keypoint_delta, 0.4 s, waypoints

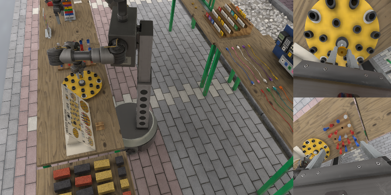R -636 1126 1791, 0 100 0, 0 0 100, 110. L -463 1413 1432, 0 100 0, 67 0 74, 29. Base. Camera 2343, 3 75 66, 100 -4 0

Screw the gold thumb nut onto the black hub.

R499500500 L501514499490501490510501512 B500500500
